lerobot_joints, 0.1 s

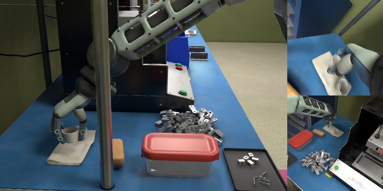R joints -5 23 -6 101 37 26 -51, 939 -16 51, 0 0 -100, 93 37 0, 26, tips 13 17 104, 18 56 105, 3 56 105, -10 50 102, -23 52 92. Camera 721 669 434, 5 -93 -37, -100 -6 0
{"j1.pos": -4.8, "j2.pos": 22.5, "j3.pos": -5.9, "j4.pos": 101.4, "j5.pos": 37.0, "j6.pos": 25.7, "j7.pos": -51.1, "grip.pos": 33, "thumb_x.pos": 12.9, "thumb_y.pos": 17.0, "thumb_z.pos": 104.5, "index_x.pos": 17.6, "index_y.pos": 56.4, "index_z.pos": 105.3, "middle_x.pos": 3.0, "middle_y.pos": 55.6, "middle_z.pos": 104.8, "ring_x.pos": -10.4, "ring_y.pos": 50.3, "ring_z.pos": 102.1, "little_x.pos": -23.3, "little_y.pos": 51.9, "little_z.pos": 91.9}

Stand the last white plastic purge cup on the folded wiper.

{"j1.pos": -3.1, "j2.pos": 24.1, "j3.pos": -3.6, "j4.pos": 102.4, "j5.pos": 39.2, "j6.pos": 22.9, "j7.pos": -53.8, "grip.pos": 15, "thumb_x.pos": 13.4, "thumb_y.pos": 21.8, "thumb_z.pos": 103.8, "index_x.pos": 17.4, "index_y.pos": 52.0, "index_z.pos": 104.3, "middle_x.pos": 3.0, "middle_y.pos": 55.1, "middle_z.pos": 104.6, "ring_x.pos": -10.4, "ring_y.pos": 50.2, "ring_z.pos": 102.1, "little_x.pos": -23.2, "little_y.pos": 51.8, "little_z.pos": 92.0}
